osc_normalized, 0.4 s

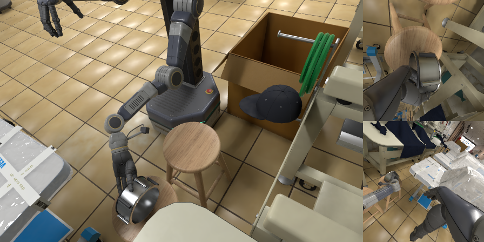R 479 7 976, -1 13 -99, 97 25 2, 96, tips 15 -12 123, 21 106 124, 4 106 125, -13 107 122, -28 104 102. L 745 392 611, 64 77 6, -9 0 100, 13, tips 15 -32 125, 21 -59 126, 4 -63 125, -13 -63 122, -27 -66 109. Camera 831 771 1309, -45 -45 -77, -57 81 -14

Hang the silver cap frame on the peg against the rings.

[0.000, 0.000, 0.000, 0.000, 0.000, 0.000, -1.00, 0.000, 0.000, 0.000, 0.000, 0.000, 0.000, 0.000, 0.000, 0.000, 0.000, 0.000, 0.000, 0.000, 0.000, 0.000, 0.000, 0.000, 0.000, 0.000, 0.000, 0.000, 0.91, 0.000, 0.005, 0.001, 0.000, 0.036, -0.002, 0.000, 0.039, 0.000, 0.000, 0.011, 0.002, 0.000, 0.049, 0.000]
